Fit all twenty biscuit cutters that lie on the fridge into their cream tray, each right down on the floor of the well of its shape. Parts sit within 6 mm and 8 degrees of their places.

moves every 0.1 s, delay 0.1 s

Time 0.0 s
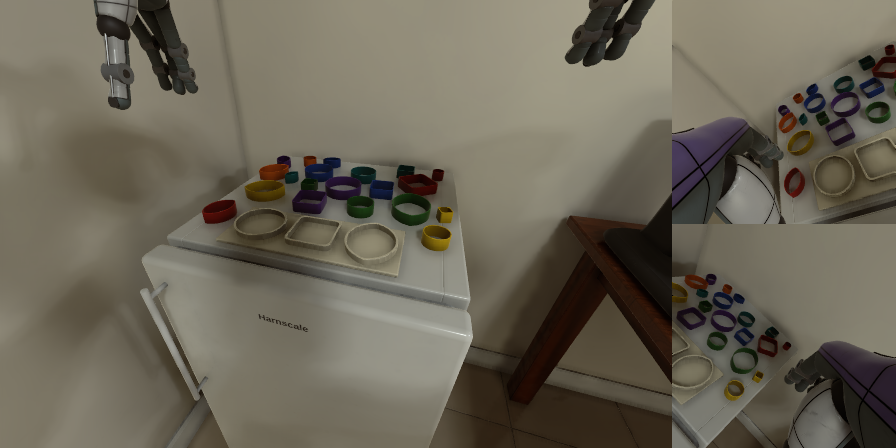C532 R554498309500600500505500600096t515488623i521606624m504606625r487607622e604498257 L452507333500600500495500400096t515512623i521394624m504394625r487393622e401503273 E503532

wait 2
Li501500500r500511501
Li502500500m501500500r500542494
Li502500500m502500500r502563467
Lr503549448
Lr502521457
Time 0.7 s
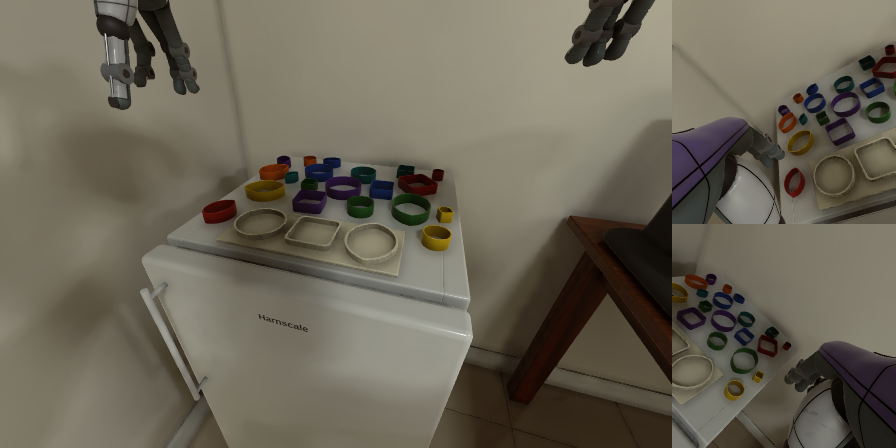C532 R554498309500600500505500600096t515488623i521606624m504606625r487607622e604498257 L452507333500600500495500400096t515512623i523394624m506394625r489458589e401503273 E503532

Lr501502478
hold
Lr500499497
B500501498
B502504491
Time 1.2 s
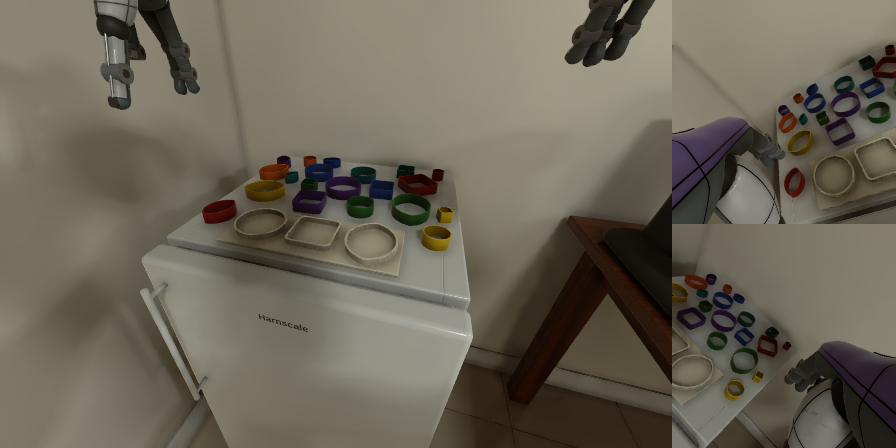C532 R554498309500600500505500600096t515488623i521606624m504606625r487607622e604498257 L452507333500600500495500400096t515512623i523394624m506394625r490459566e400503273 E503532

B504508482
B506511473
B508515464
B510519456
B511522448
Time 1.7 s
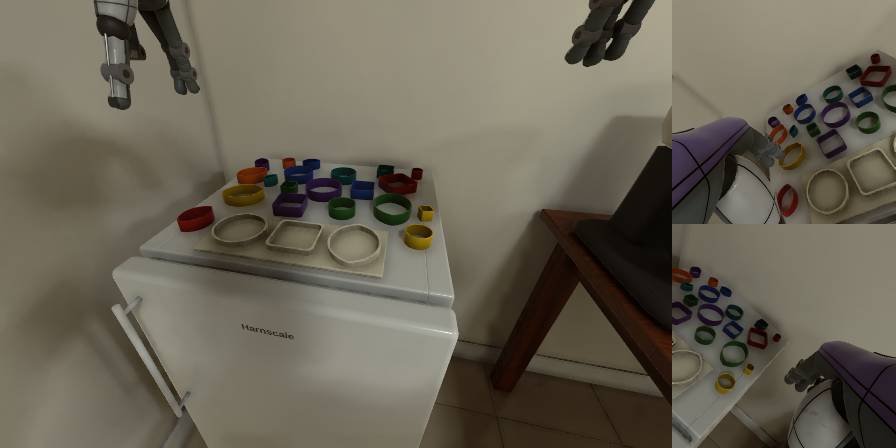C532 R554498309500600500505500600096t515488623i521606624m504606625r487607622e604498257 L452507333500600500495500400096t515512623i523394624m506394625r490459566e400503273 E503532

B513525441
B515527435
B516529430
B517530425
B519532421
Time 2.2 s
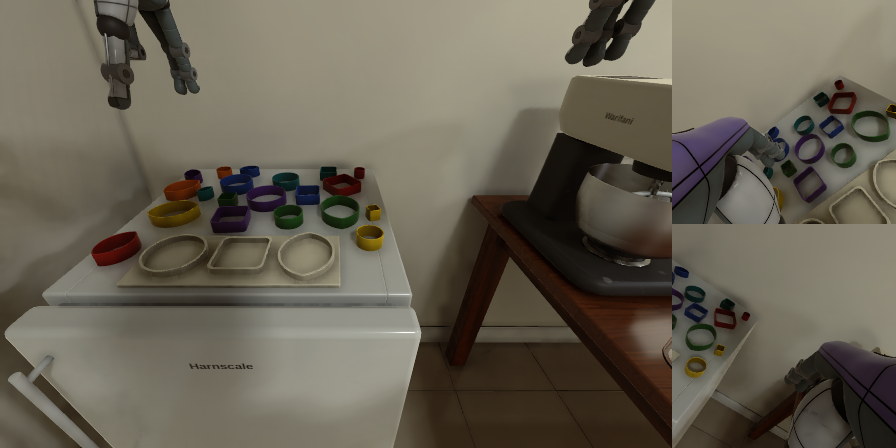C532 R554498309500600500505500600096t515488623i521606624m504606625r487607622e605498257 L452507333500600500495500400096t515512623i523394624m506394625r490459566e401503273 E503532

B520534418
B519534418
B520535414
B519534417
B519534419
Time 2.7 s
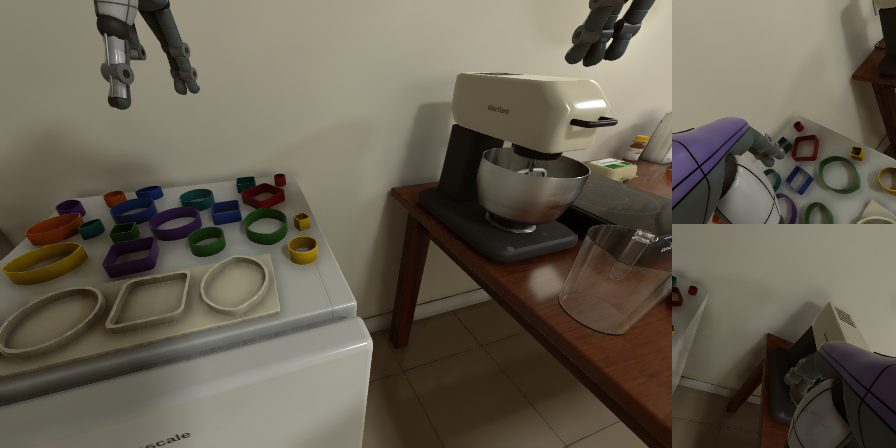C532 R554498309500600500505500600096t515488623i521606624m504606625r487607622e605498257 L452507333500600500495500400096t515512623i523394624m506394625r490459566e401503273 E503532

B518533421
B518531424
B517529429
B515527434
B513525440
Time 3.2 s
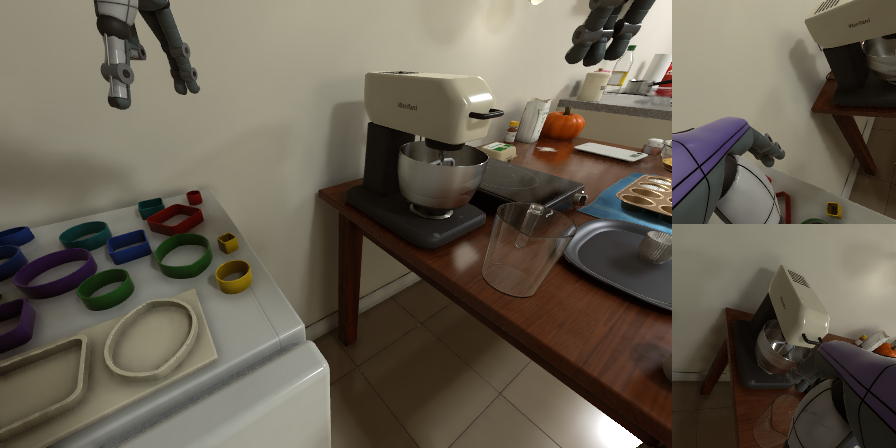C532 R554498309500600500505500600096t515488623i521606624m504606625r487607622e605498256 L452507333500600500495500400096t515512623i523394624m506394625r490459566e401503273 E503532

B512522447
B510519454
B508516461
B506513470
B505509479
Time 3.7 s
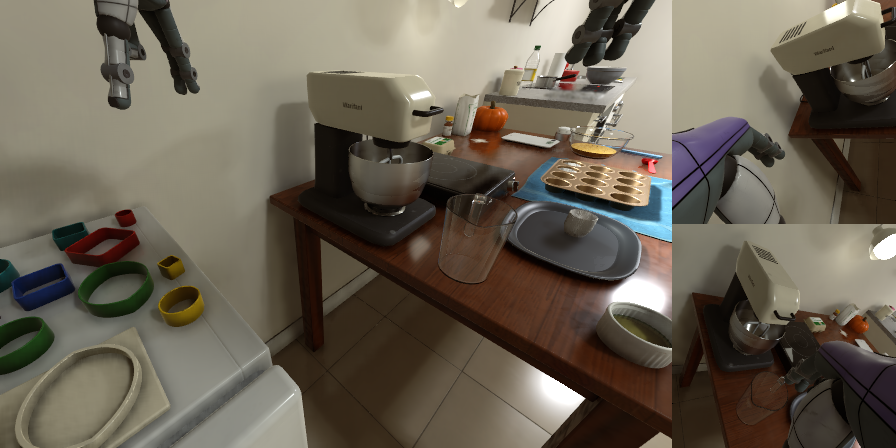C532 R554498309500600500505500600096t515488623i521606624m504606625r487607622e605498257 L452507333500600500495500400096t515512623i523394624m506394625r490459566e401503273 E503532

B503505488
hold
hold
hold
hold
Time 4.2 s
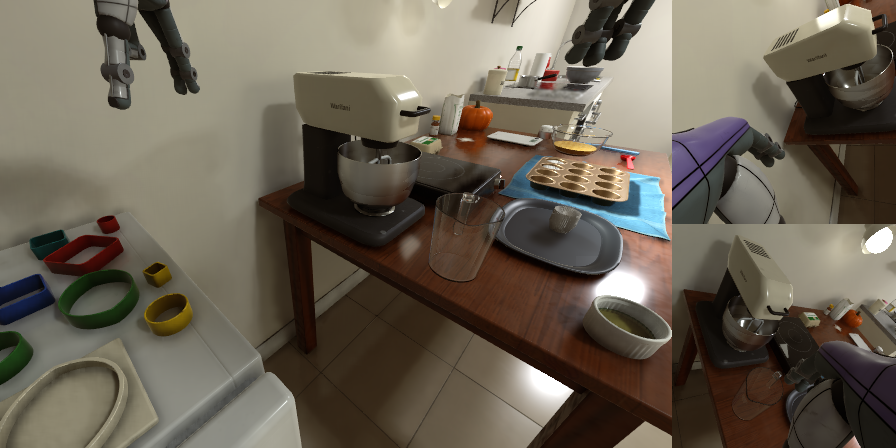C532 R554498309500600500505500600096t515488623i521606624m504606625r487607622e604498257 L452507333500600500495500400096t515512623i523394624m506394625r490459566e401503273 E503532

hold
R500498500 L500498500
R500493499e498499506 L500493499e503502506
R500486498e497495509 L500485498e506500510
R500479499e496488508 L500479499e508494510
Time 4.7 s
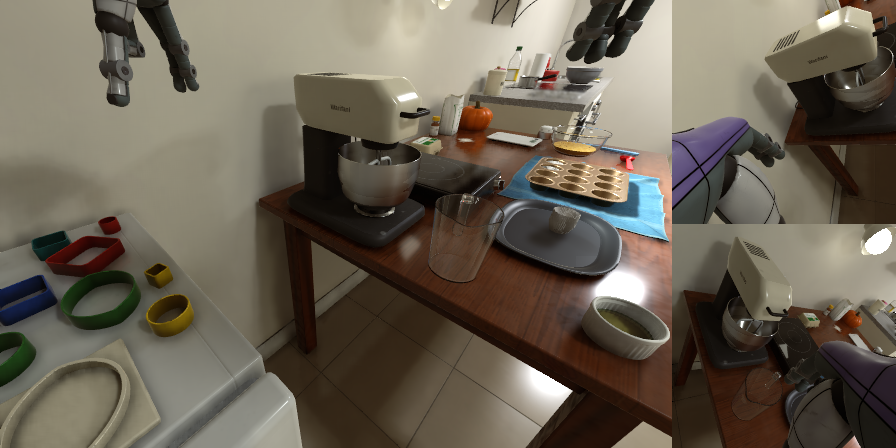C532 R555498309500600500505500600096t515488623i521606624m504606625r487607622e604499259 L452507333500600500495500400096t515512623i523394624m506394625r490459566e402506276 E503532

R500473499501500500500e494482506 L501474500e510489509
R500471500e493480506 L500471500501500500500e511486508
R500475500e494480504 L500474500e509485506
R500477500e496479501 L500477500e507484504
R500479500e498479499 L500480500e507485504
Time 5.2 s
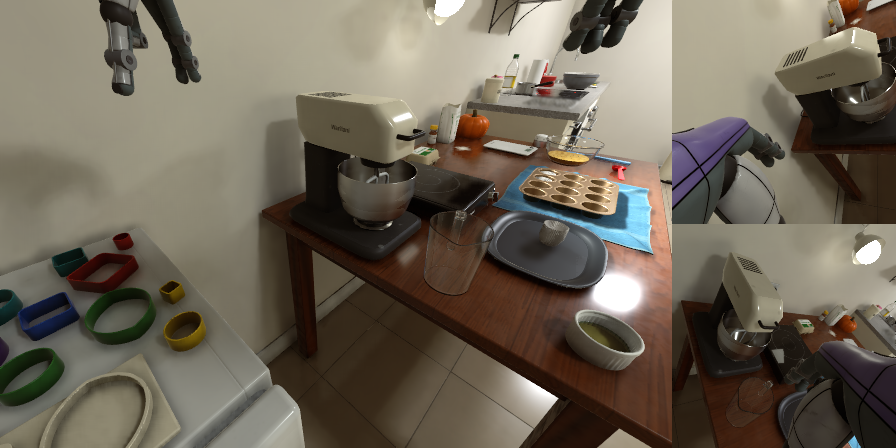C532 R555496312500600501505499600096t515488623i521606624m504606625r487607622e601501264 L452505336500600501495501400096t515512623i523394624m506394625r490459566e407510283 E503532

R500478501e498479498 L500479500e507484504
R500480501e498480499 L500479500e507484503
R500479501e498480499 L500479501e508484504
R500480500e498480499 L501481501e507484503
R500484501499500500500e500482498 L501485501499500500500e503485501
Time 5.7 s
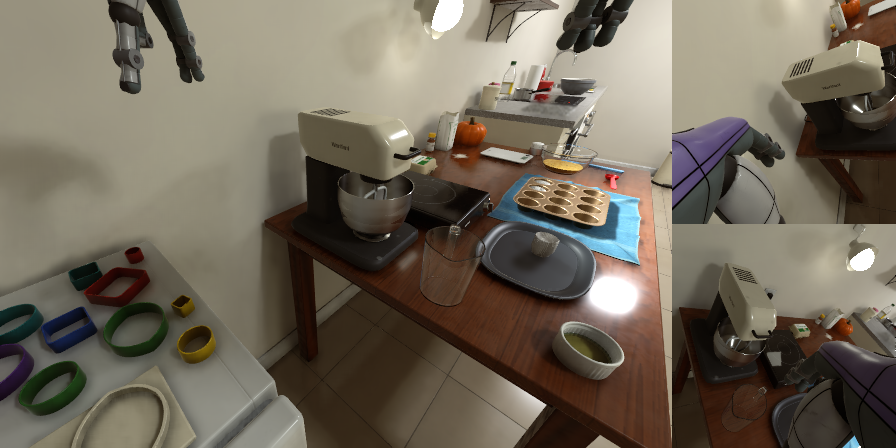C532 R555496315500600501505499600096t515488623i521606624m504606625r487607622e600501266 L453505338500600501495501400096t515512623i523394624m506394625r490459566e410513287 E503532

R500493501e501489499 L500492501e500490499
R500498501 L500498501
R500501501
L500500500
hold
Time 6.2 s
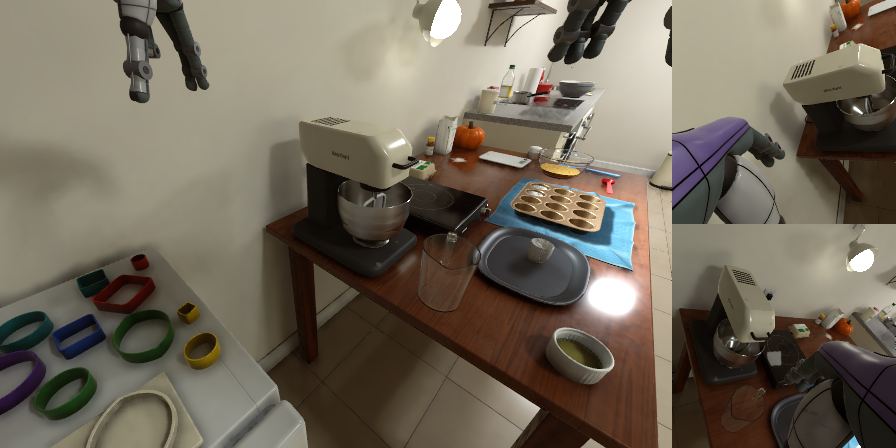C532 R555498316500600500505500600096t515488623i521606624m504606625r487607622e600503267 L453507340500600500495500400096t515512623i523394624m506394625r490459566e410515287 E503532

hold
E508502
E531509
E565518
E599527
E622534
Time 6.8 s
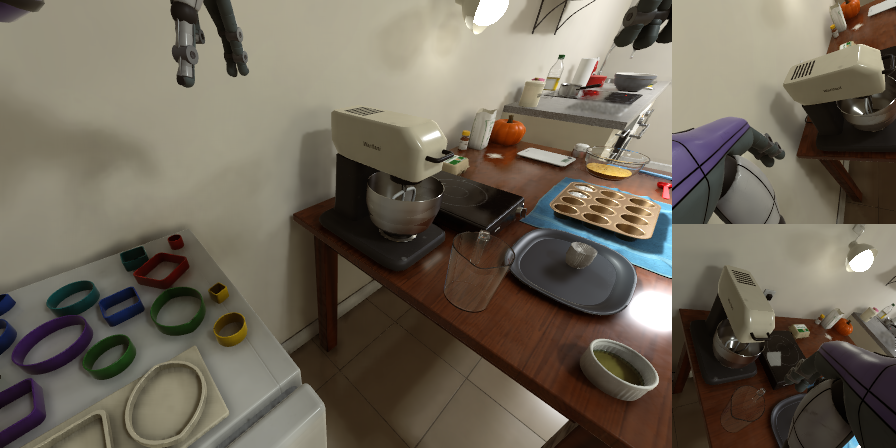C535 R572497303500600500526500596096t515488623i521606624m504606625r487607622e606501245 L477506348500600500474500403096t515512623i523394624m506394625r490459566e425513305 E515535

E629536
E620533
E594526
E556516
hold
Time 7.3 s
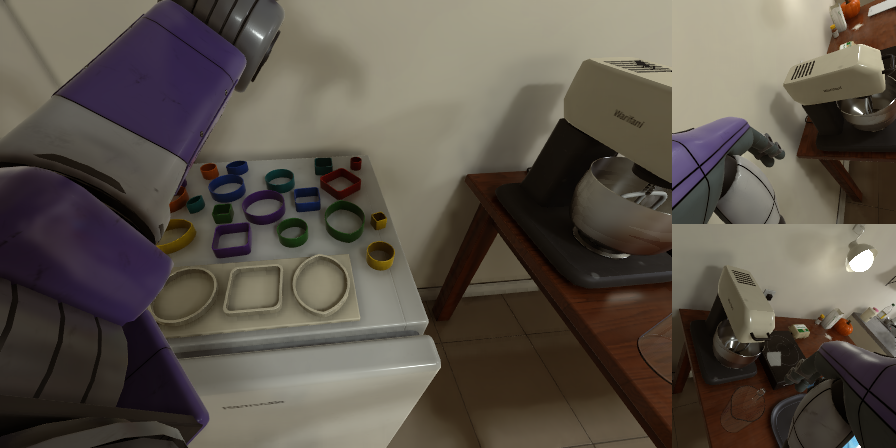C544 R601493253500600500574500567096t515488623i521606624m504606625r487607622e599498186 L545502342500600500426500433096t515512623i523394624m506394625r490459566e479510335 E548544

hold
hold
hold
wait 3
Le492492500
Le484486500
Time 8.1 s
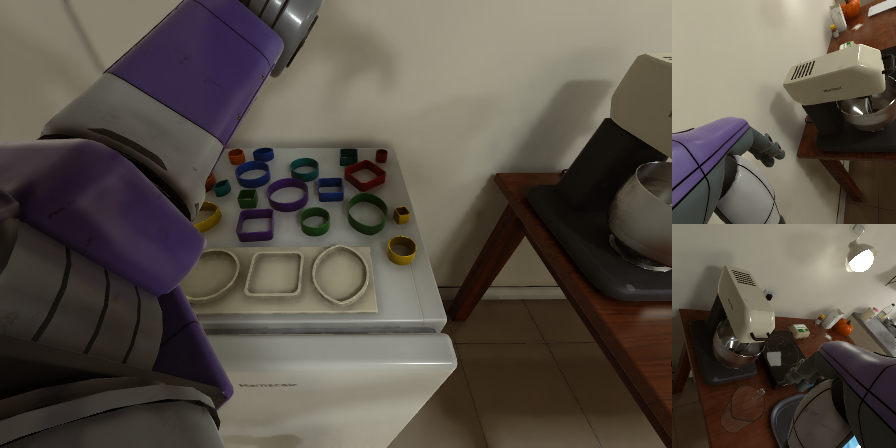C545 R602493250500600500576500565096t515488623i521606624m504606625r487607622e597498183 L549502341500600500424500435096t515512623i523394624m506394625r490459566e481509336 E550545

Le480483499
L500499500500500500500e481482497
Le482482496
Le483482495
Le483482494
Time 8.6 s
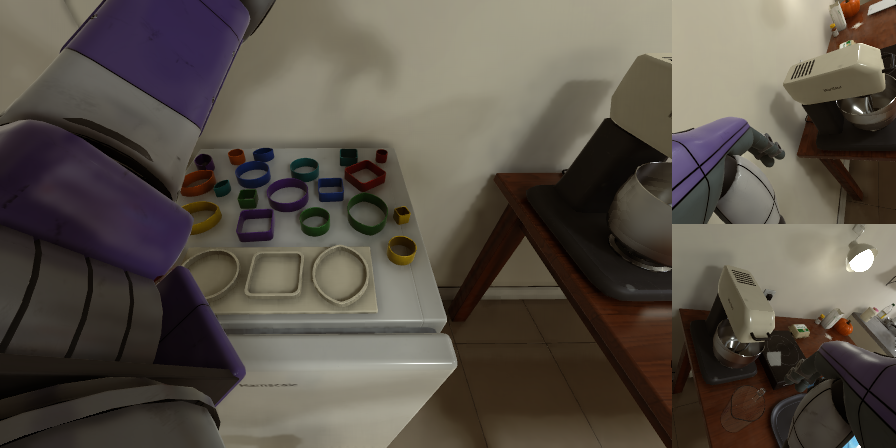C545 R602493250500600500576500565096t515488623i521606624m504606625r487607622e597498183 L549502341500600500424500435096t515512623i523394624m506394625r490459566e471499334 E550545

Le486484494
Le489488495
L500500500
hold
hold
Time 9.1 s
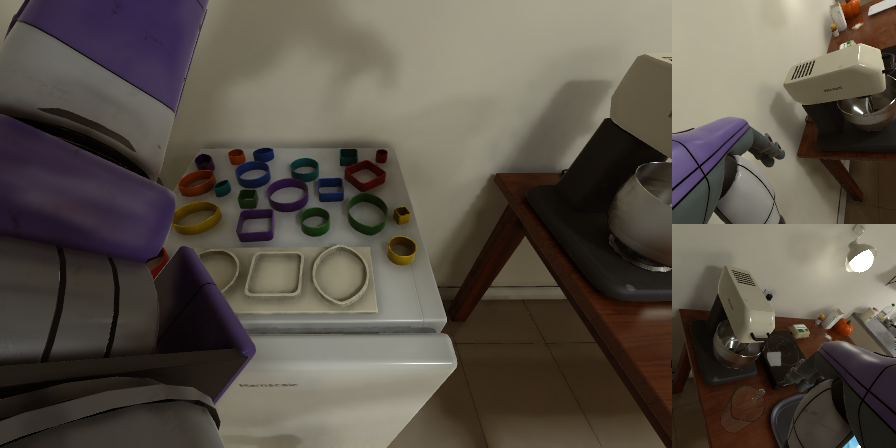C545 R602493250500600500576500565096t515488623i521606624m504606625r487607622e597498183 L549502341500600500424500435096t515512623i523394624m506394625r490459566e467494332 E550545

L495505501500502500500t500499500i500503501m500501500
L490511503500504500500t500494501i500510501m500507500
L482520506500506500500t500488501i500514501m500512500
L475528508500509500500t500485501i501512500m500512500
L467536511500512500500t500488500i501511500m500512500
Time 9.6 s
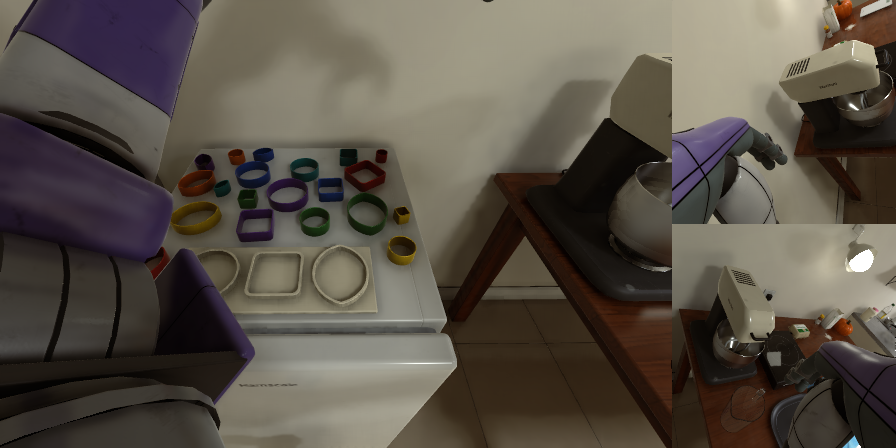C545 R602493250500600500576500565096t515488623i521606624m504606625r487607622e597498183 L543508343500600500420500441082t515503624i523407626m506403625r490459566e458501335 E550545

L461543513500515500500t500488500i500511500m500512500e450533503
L458546513499516500500t500487500i500511500m500512500
L458545513499516500500t500488500i500511500m500512500
L460543513500515500500t500490500i500511500m500512500
L459544514500515500500t500491500i500506500m500510500
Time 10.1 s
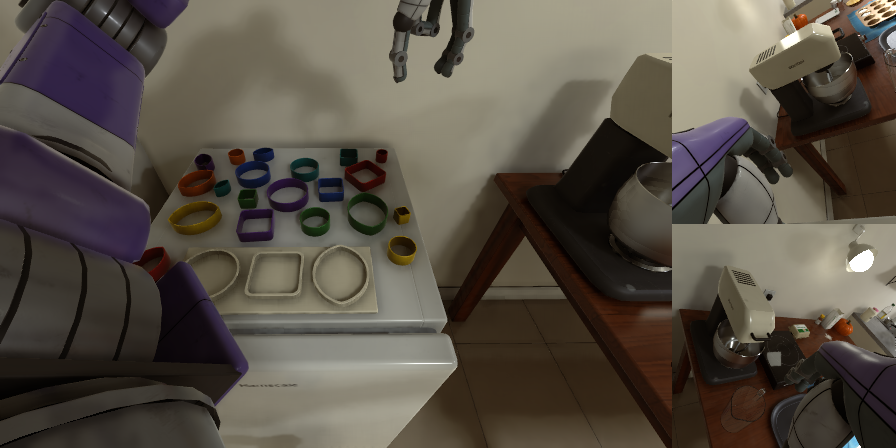C545 R602493250500600500576500565096t515488623i521606624m504606625r487607622e597498183 L523531349500600500406500465044t515483624i524425626m506423625r490459566e432519333 E550545

L459541513499515500500t500498500i500504500m500505500
L458540513499516500500t500497500m500503500
L459538513500516501500t500498499i500503499m500502499
L459538514500515501500t501489497i499506498m500506498r500500498
L459536514500515500500t500498500i500501500m500501500r500501500
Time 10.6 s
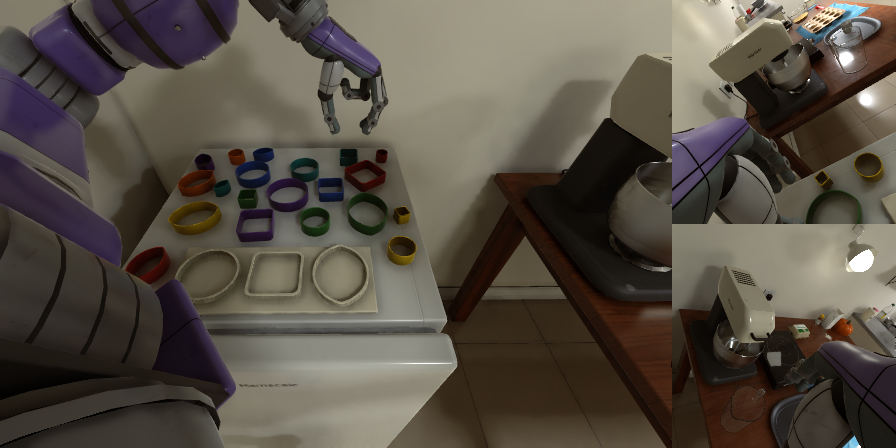C545 R602493250500600500576500565096t515488623i521606624m504606625r487607622e597498183 L501552356500600500400500492029t515476624i524432625m506431625r490459566e414528323 E550545

L459533513500516500500t500494499i500503500m500503500r500500499
Re500500500 L459531513500516500500t499504501i500497501m500497501r500500501e488508489
L459529513500515500500
L459527513501515501500
L459526513501516501500t500502501
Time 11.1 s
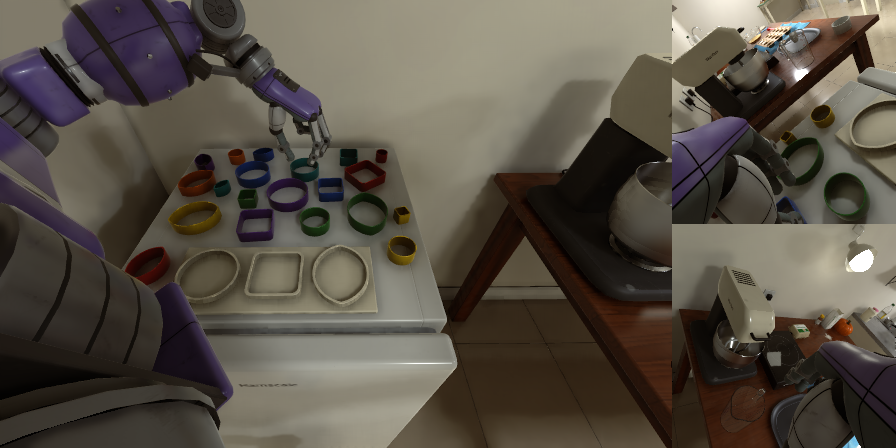C545 R602493250500600500576500565096t515488623i521606624m504606625r487607622e597498183 L479569363501600500402501520028t515474624i523432625m506431625r490460566e407531317 E550545

L459523514500516501500
L458521514500516501500
L459518513500516501500
L459515513500516500500
L459512513501515500500
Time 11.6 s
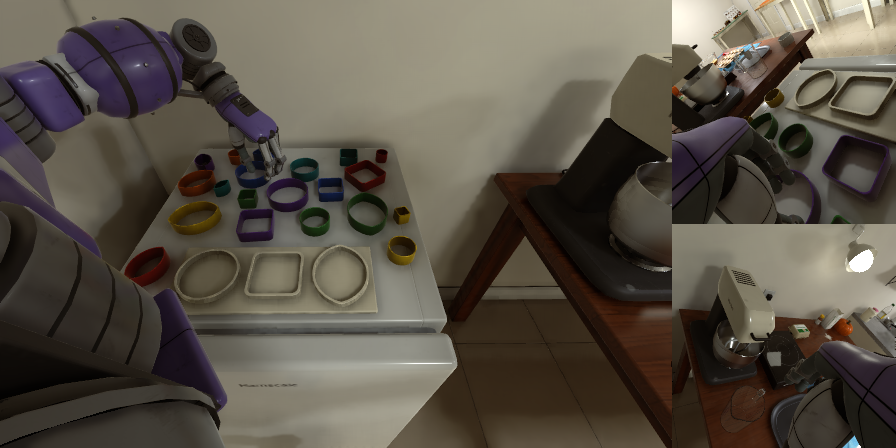C545 R602493250500600500576500565096t515488623i521606624m504606625r487607622e597498183 L458580370501600500412501547030t515476625i523431625m506431625r490460566e409531319 E550545

L460510513501515501500
L464509512500514501500
L468510511500513501500
L476511508500510501500
L484511506501506502500
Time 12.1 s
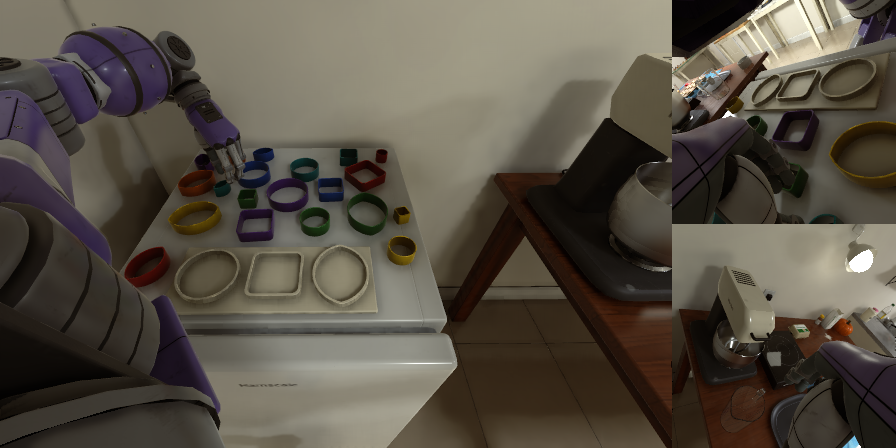C545 R602493250500600500576500565096t515488623i521606624m504606625r487607622e597498183 L438585376502600500426501567030t515476625i523431625m506431625r490460566e416530325 E550545

L492508503501503502500
hold
hold
L501499501500500500500
hold
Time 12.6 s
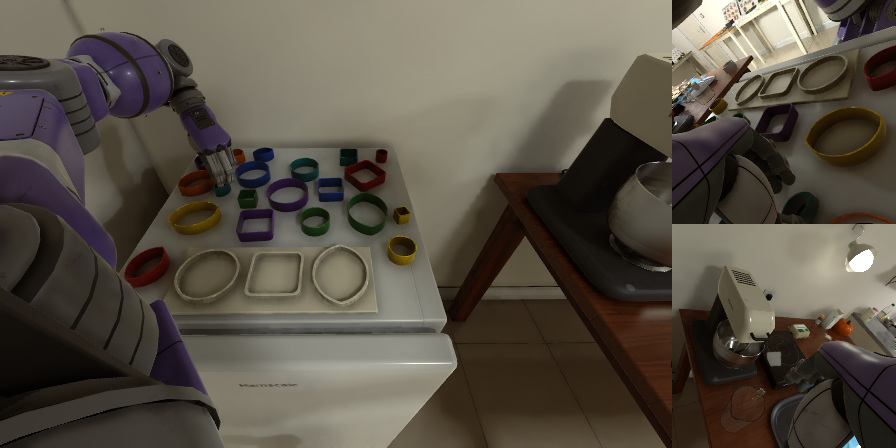C545 R602493250500600500576500565096t515488623i521606624m504606625r487607622e597498183 L435588377500600500429500570030t515476625i523431625m506431625r490460566e418530326 E550545

L500500500
L500502500t500496500i500503500m500502500
L500510500500502500500t500494500i500505500m500505500
L500518500500504500500t500494500i500505500
L500517500500504500500t500495500i500505500m500505500
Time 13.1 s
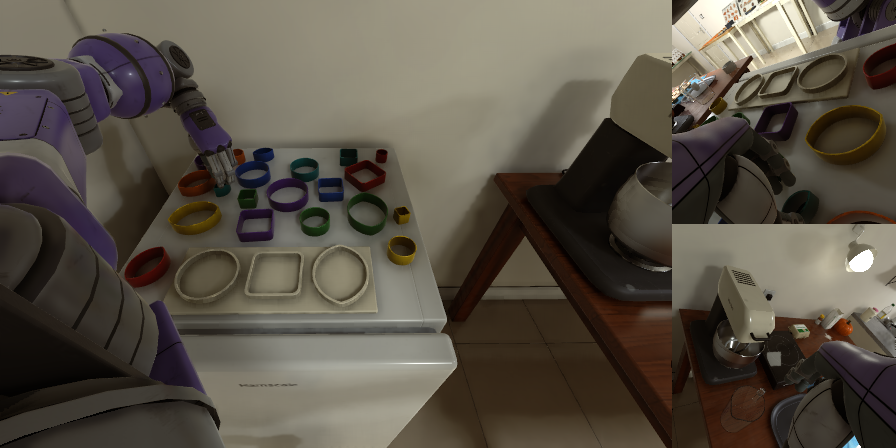C545 R602493250500600500576500565096t515488623i521606624m504606625r487607622e597498184 L435591377500600500430500571022t515471625i523435625m506434625r490460566e420531327 E550545

L500510500t500499500m500505500
Li500500499m500505500
Lt500495498i500502499m500500499
Lt501489497i500504499m500500499r500500498
L500499500t501488497i499505499m500502499r500500497
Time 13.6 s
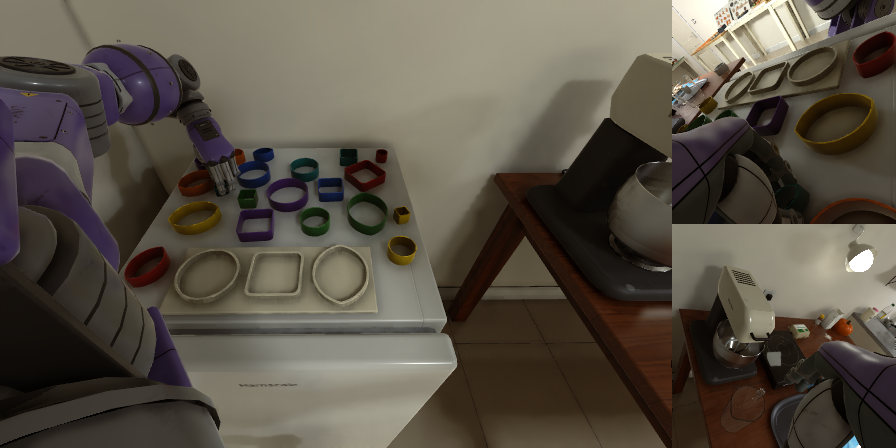C545 R602493250500600500576500565096t515488623i521606624m504606625r487607622e597498183 L435594377500600500432500573018t515470624i524437625m506437625r490460566e420532328 E550545

L500490500t501491498m500504499r500500497
L501480500i499506498r500500497
L505474496500499500500m500504498r500500497
L510473491500497500500r500500497
L518480483500494500500
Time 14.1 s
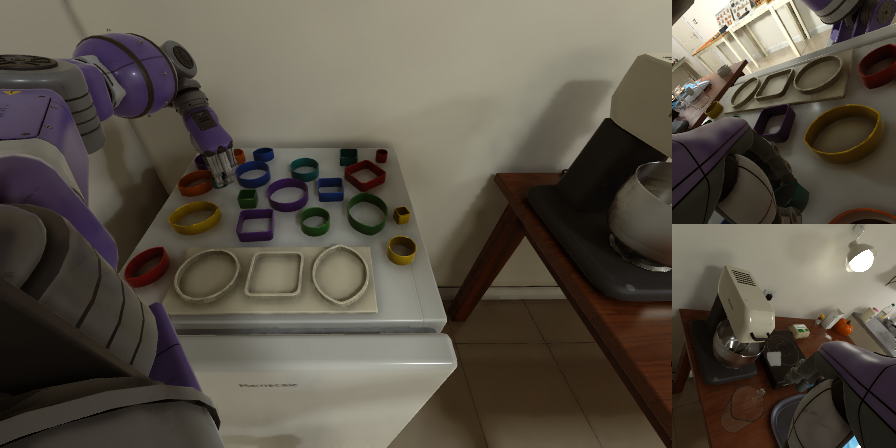C545 R602493250500600500576500565096t515488623i521606624m504606625r487607622e597498183 L437586376500600500431500572016t515469624i524437625m506438625r490460561e416530325 E550545

Re500500499 L527488476500492500500i499505499r500499497e475505479
L535495469499490500500e475508476
L541499463499488499500e476507476
L545500460499487499500r500499498e479506476
L545500459499487499500e484505481
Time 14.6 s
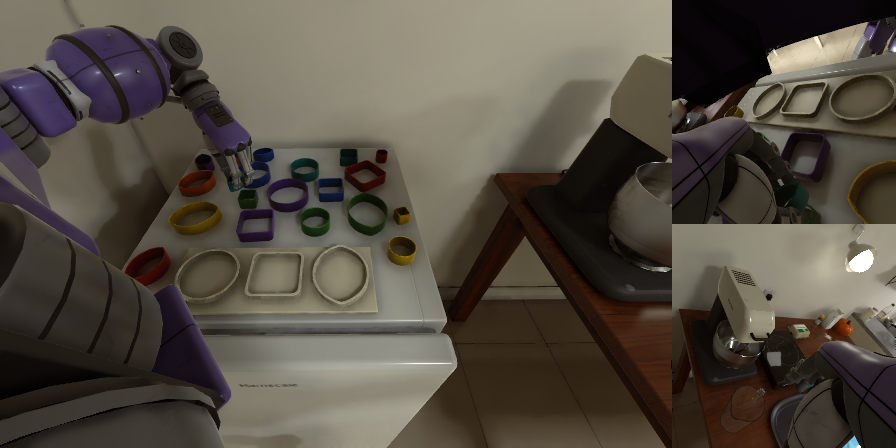C545 R602493250500600500576500565096t515488623i521606624m504606625r487607622e597498183 L454581361499600500420499559016t515469624i524437625m506438625r490459558e404533313 E550545

L545500460499488499500e488505484
L545500460499487499500
L546500460500487498500
L544501460500488498500
L545500459499487499500
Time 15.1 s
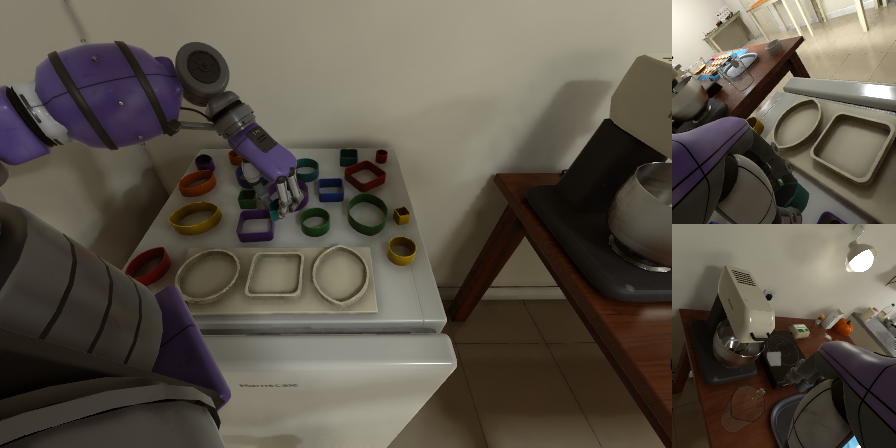C545 R602493250500600500576500565096t515488623i521606624m504606625r487607622e597498183 L477581340499600501408499540016t515469624i524437625m506438625r490458556e399534307 E550545

L545500460499487499500e505498506
L541502464499489499500e508499511
L535503469499491499500e511498514
L527505476500493499500
L518506484500495499500
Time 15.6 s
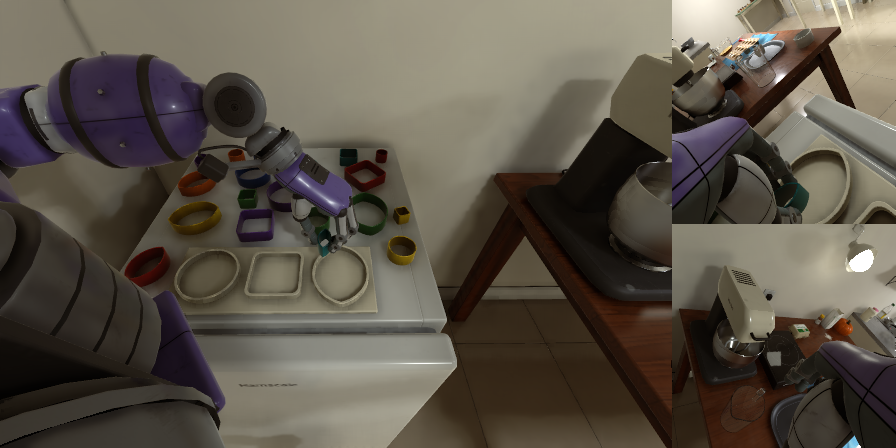C545 R602493250500600500576500565096t515488623i521606624m504606625r487607622e597498183 L498582321499600500402499521016t515469624i524437625m506438625r490458556e404532313 E550545

L509504492
hold
hold
L500500500
L500501500500499500500
L500504499500498500500
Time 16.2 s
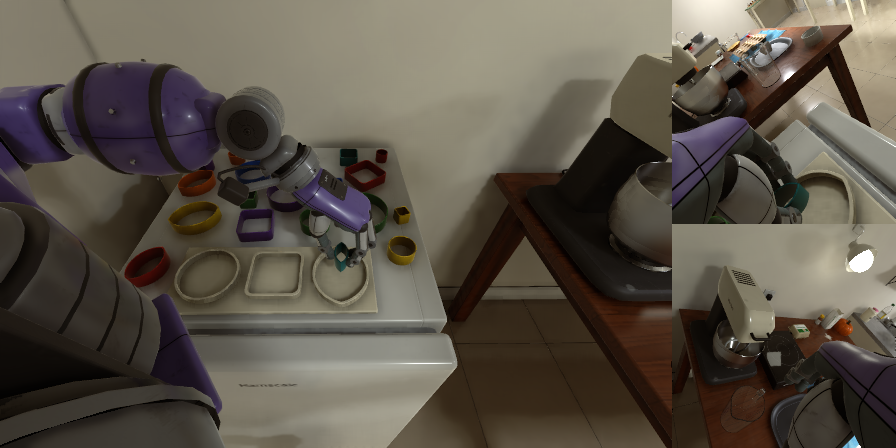C545 R602493250500600500576500565096t515488623i521606624m504606625r487607622e597498183 L502583318500600500402500517016t515469624i524437625m506438625r490458556e405531315 E550545

L500507499500496500500
L500511500
L500514500
L500516500
L500514500
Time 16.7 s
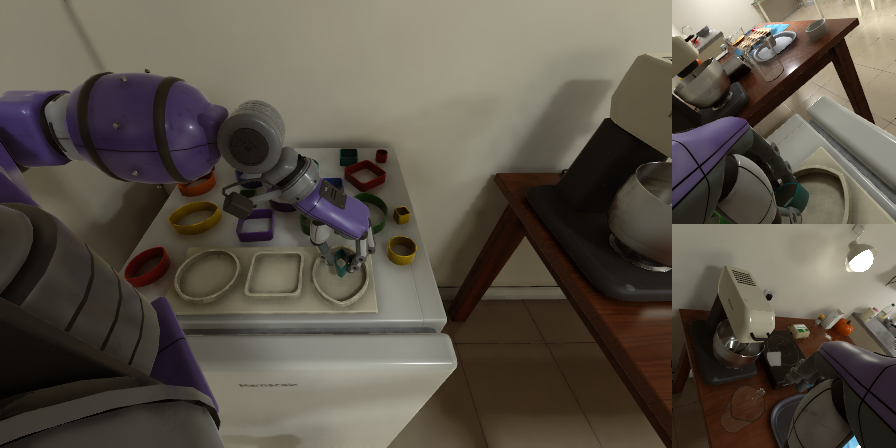C545 R602493250500600500576500565096t515488623i521606624m504606625r487607622e597498183 L502588318500600500401500513016t515469624i524437625m506438625r490458556e405531315 E550545

L500511500
L500507500t502491498i499506498m500503499r500499500
hold
hold
hold
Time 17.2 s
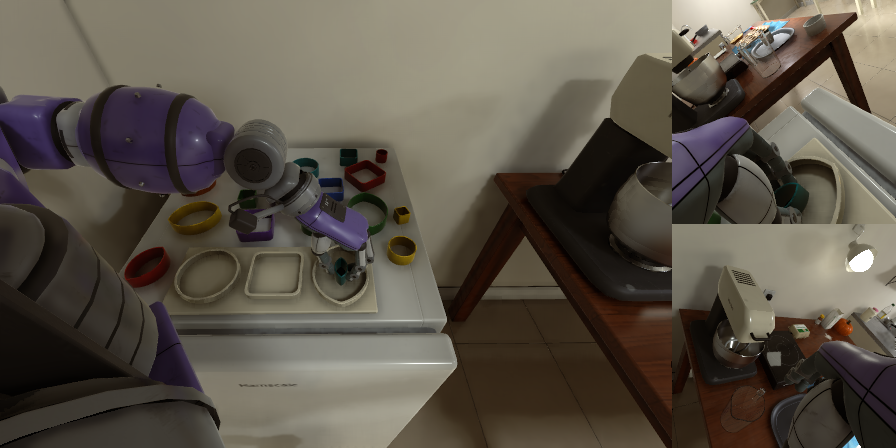C545 R602493250500600500576500565096t515488623i521606624m504606625r487607622e597498183 L502592318500600500401500514016t515469625i524438625m506438625r490457556e406531315 E550545

Lt501496499i500503499m500501500
L500500500t500501500i500501500m500501500
Li500499500m500499500
L500499500t500501500i500498500m500498500
L499497500t500502500i500497500m500497500
L500494500t500503500i500497500m500497500
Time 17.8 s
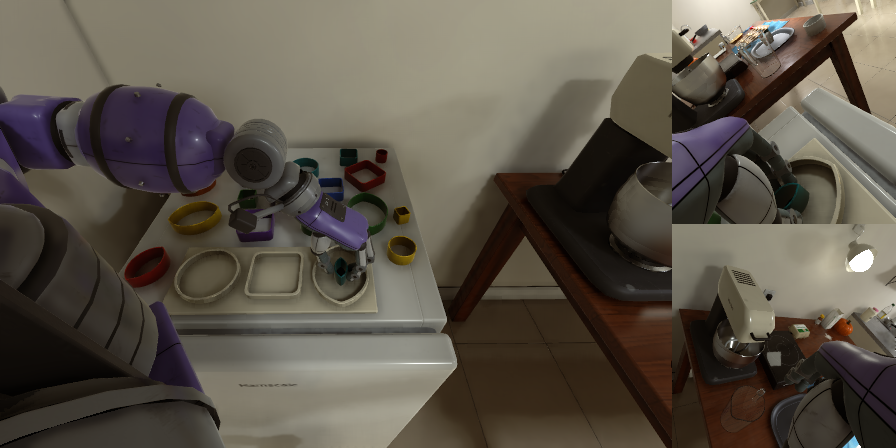C545 R602493250500600500576500565096t515488623i521606624m504606625r487607622e597498183 L501592318500600500401500514021t514471625i524435625m506435625r490457556e405531315 E550545

L500487500t500508500i500493500m500492500r500502504
L501482501m500494500r500501505
L502484507499498500500m500496500r500501505
L504488515499496500500r500501505
L508493527498493500500m500499500r500501504
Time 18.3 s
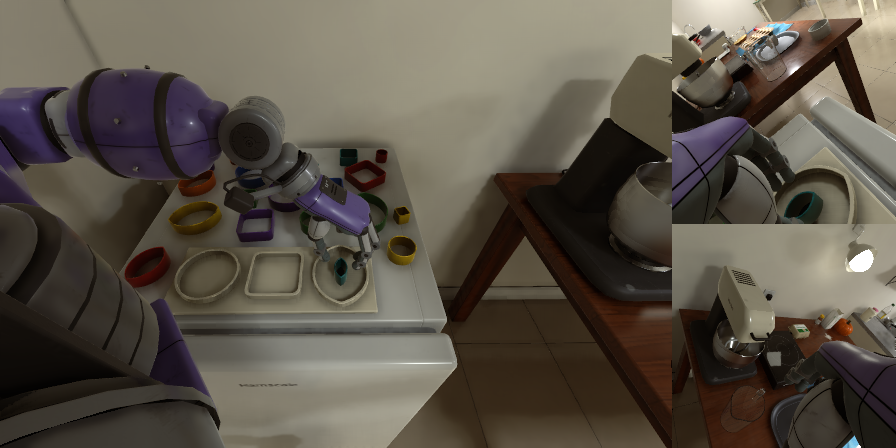C545 R602493250500600500576500565096t515488623i521606624m504606625r487607622e597498183 L502585321500600499401500511036t514479625i524428625m506428625r490459562e406531315 E550545

L511496538498489500500r500501503
L515498550498486500500
L517499559497483500500r500500501
L518500563497482500500r500500501
L518501564497482500500
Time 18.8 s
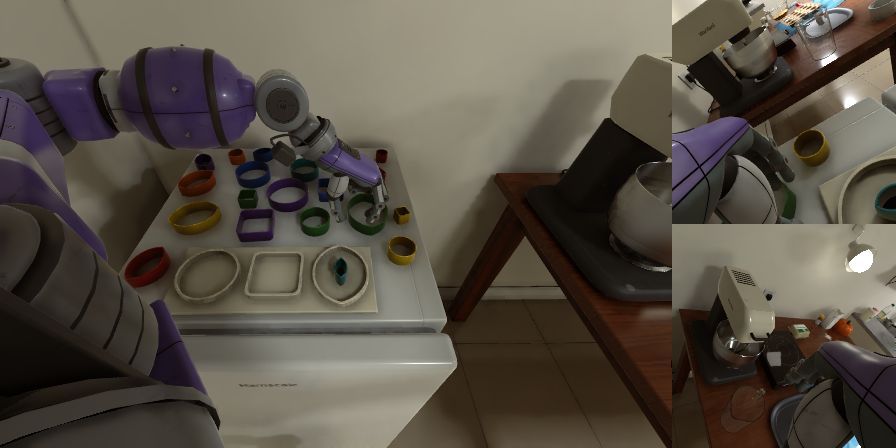C545 R602493250500600500576500565096t515488623i521606624m504606625r487607622e597498183 L510583348501600494401500485036t514479625i524428625m506428625r490460566e416530325 E550545

L518501563498482499500
L518500562498482499500e532497520
L518500563498482499500e535496519
L519500565498482499500e540496518
L518501565498482499500e543498516
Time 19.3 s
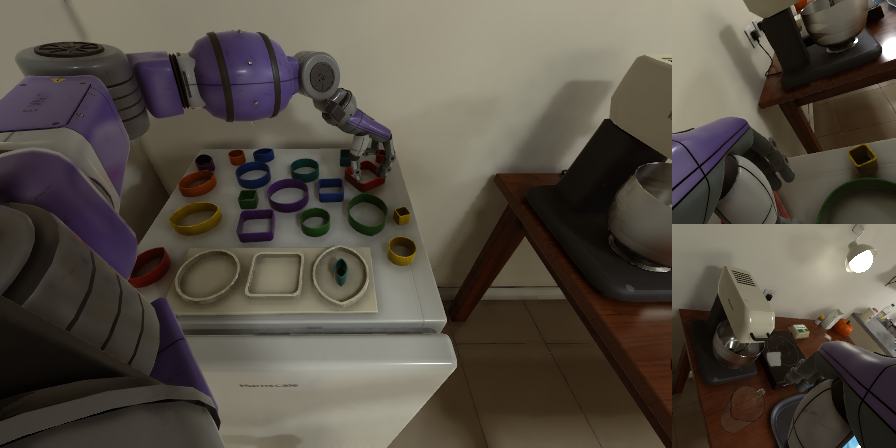C545 R602493250500600500576500565096t515488623i521606624m504606625r487607622e597498183 L520584381505599488411499454036t514479625i524428625m506428625r490460566e435529335 E550545

L518501563499482498500e548499515
L516503558499483498500
L514506549499486499500
L510511537500489499500
L507512526501492499500
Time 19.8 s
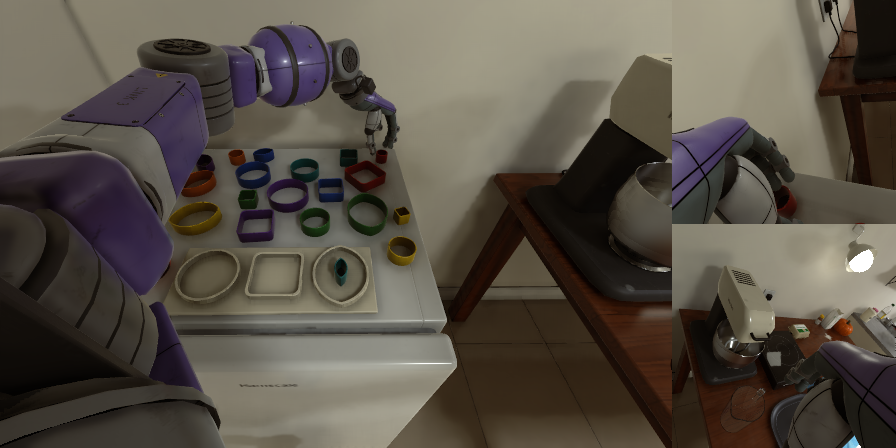C545 R602493250500600500576500565096t515488623i521606624m504606625r487607622e597498183 L528586408512598486426499432036t514479625i524428625m506428625r490460566e460531340 E550545

L503508514
hold
hold
hold
L500511501t501494500i500505500m500505500
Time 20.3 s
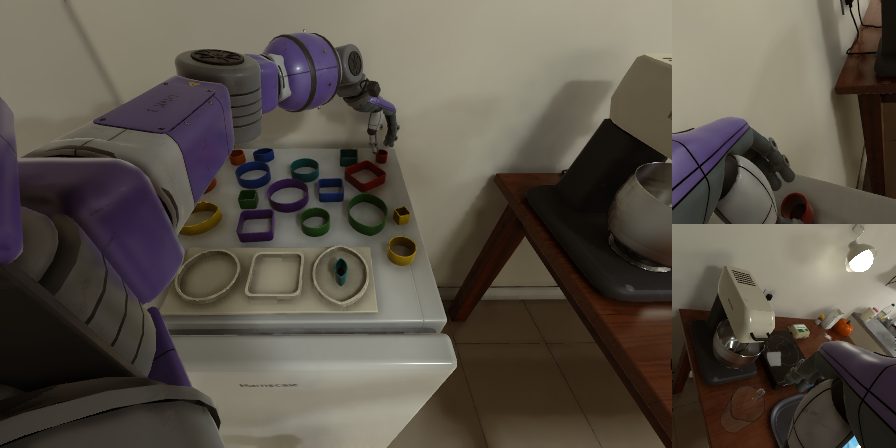C545 R602493250500600500576500565096t515488623i521606624m504606625r487607622e597498183 L529588411512598487429500430036t514479625i524428625m506428625r490460566e464533341 E550545

L499520500
L500519500t500494500i500505500m500505500
L500510500t500495500i500505500m500505500
Lt500500499i500505500m500505500
Lt500496499i499501500m500501500
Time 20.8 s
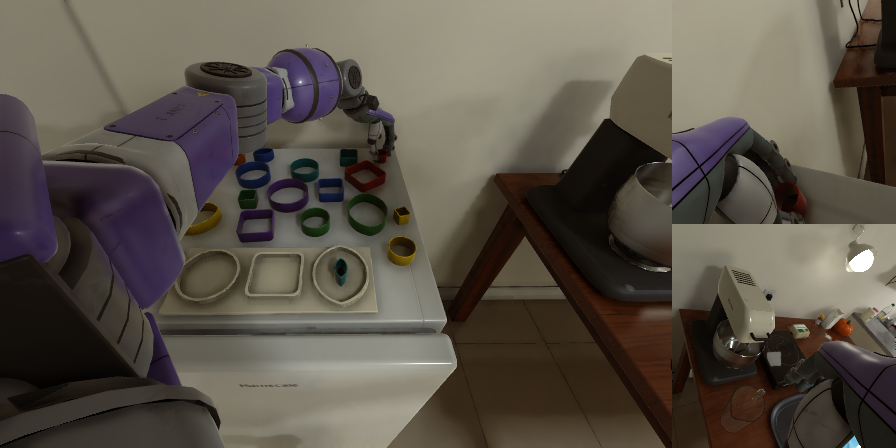C545 R602493250500600500576500565096t515488623i521606624m504606625r487607622e597498183 L529594411513598488429500430025t515474625i524435626m506434626r490460566e465536340 E550545

Lt501491498i499502499m500501499r500500498
L499499501t501488498m500502499r500500497
L500490501i499504499m500504499r500500497
L500480499t500491498i499505499r500500497
L496473495500502500500m500505498r500500497
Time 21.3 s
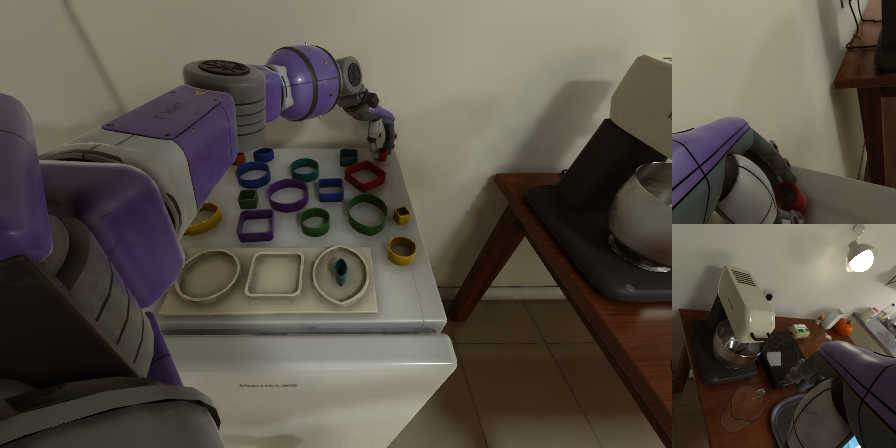C545 R602493250500600500576500565096t515488623i521606624m504606625r487607622e597498183 L529590411512598488429500430023t515472624i524434626m506433626r490460562e464534340 E550545

L490473489500504500500r500500497
L482478480500508500500e463486498
L474488471500511500500r500499497e453490494
L465495462499515500500e446496489
L459498454499517500500e442499484
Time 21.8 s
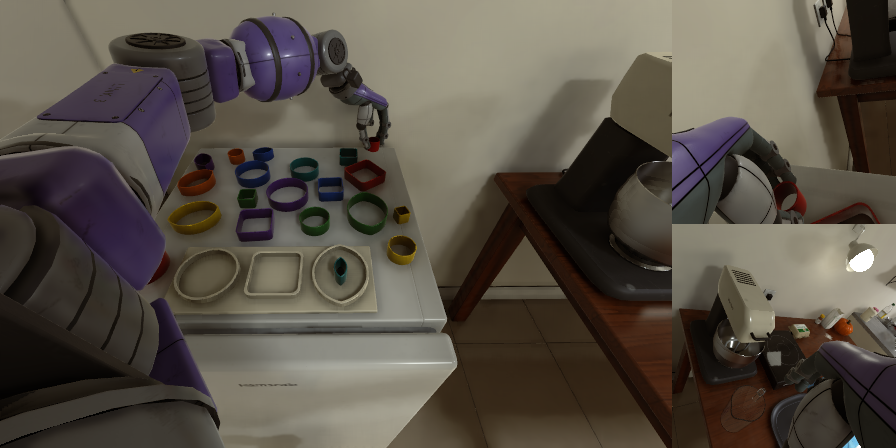C545 R602493250500600500576500565096t515488623i521606624m504606625r487607622e597497183 L518581399510599487418500442023t515472624i524434626m506433625r490459558e443528338 E550545

L457501451499519500500r500499498
L457500451499519500500
L457500451499519500500
L457500451499519500500
L456500450498520500500
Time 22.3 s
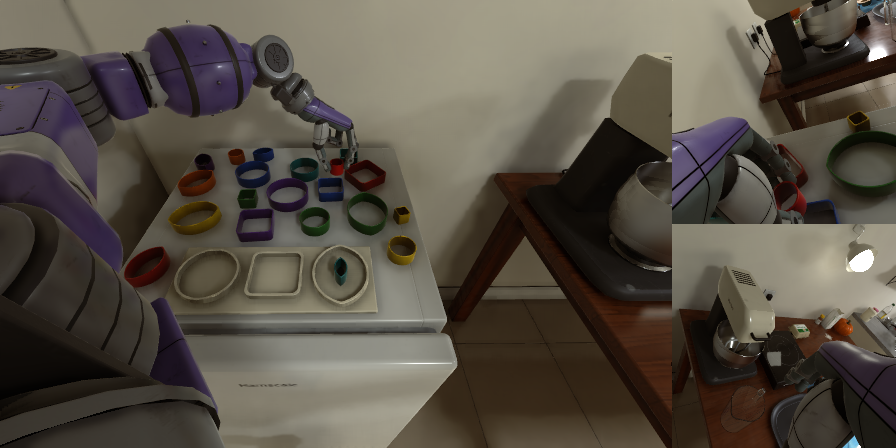C545 R602493250500600500576500565096t515488623i521606624m504606625r487607622e597498183 L495581373505599485404501472023t515472624i524434626m506433625r490458556e416530325 E550545

L457500451498519500500
L457500452499519500500e467504468
L457500452499519500500e469506466
L457500451499519500500e472505463
L457500451499519501500e475504463
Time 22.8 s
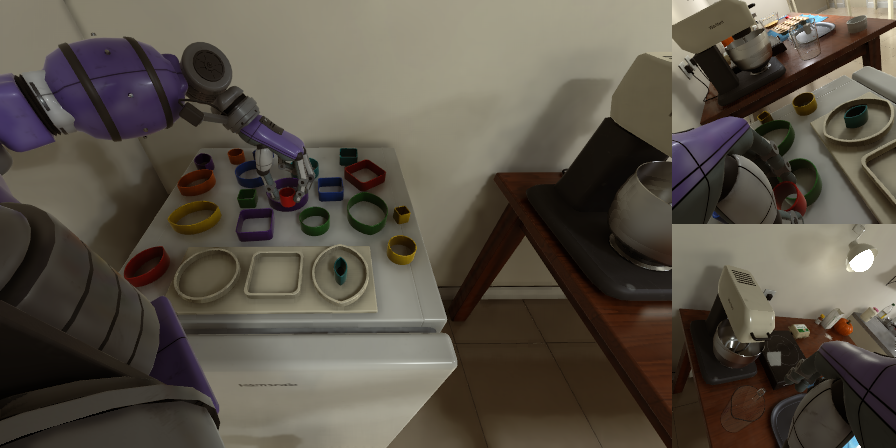C545 R602493250500600500576500565096t515488623i521606624m504606625r487607622e597498183 L472581348500599484400501505023t515472624i524434626m506433625r490458556e399532307 E550545

L456501450499519501500
L457500451499519500500
L460501455498518500500
L465502462499516500500e489502468
L475504472499511501500e493503476
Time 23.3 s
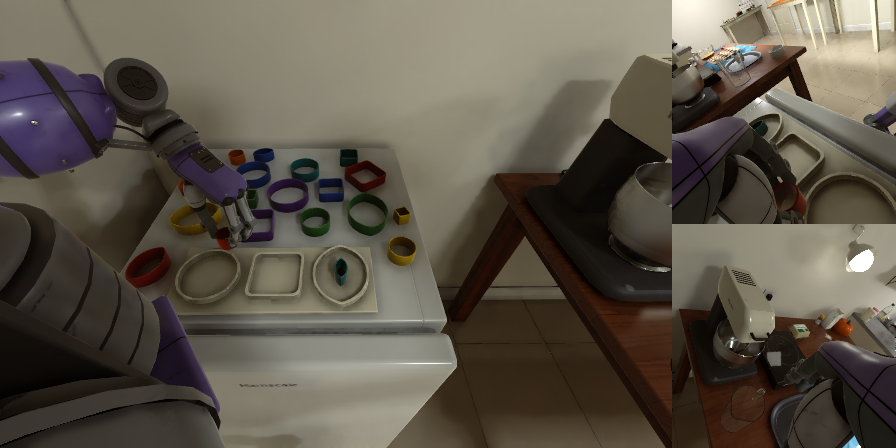C545 R602493250500600500576500565096t515488623i521606624m504606625r487607622e597498183 L451582324494599485407500536023t515472624i524434626m506433625r490458556e389533286 E550545

L483504481499507501500
L491503490499504500500
L497501497499502500500
hold
hold
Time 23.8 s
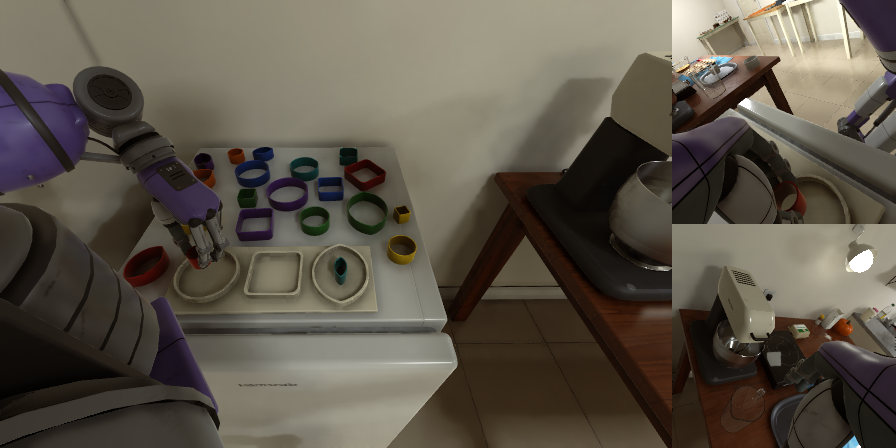C545 R602492250500600500576500565096t515488623i521606624m504606625r487607622e597497184 L446582318493599484410500543023t515472624i524434626m506433625r490458556e387533281 E550545

L499504500
L499508499
L499511500
L500513500
L500515500
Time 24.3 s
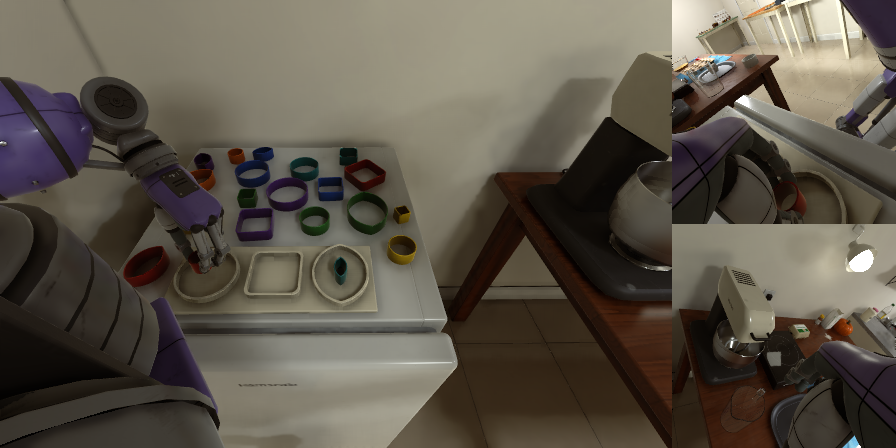C545 R602492250500600500576500565096t515488623i521606624m504606625r487607622e597497184 L446587318493598484410500543023t515472624i524434626m506433625r490458556e387533281 E550545

L500515500
L500511500
L500507500
hold
L500501500
